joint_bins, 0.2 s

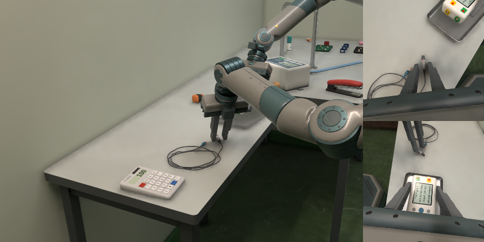R joints 8 99 -39 110 -50 28 -61, 493 -497 854, 45 47 -76, 72 -70 0, 69. L joints 61 -19 -63 59 -125 79 -18, 597 -333 823, 4 -42 -91, -99 -11 0, 26. Torso joints 670. Camera 815 773 1354, -8 -92 -39, -99 11 -5

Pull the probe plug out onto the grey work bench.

126 123 127 126 124 126 127 118 132 135 131 148 132 140 138 119 128
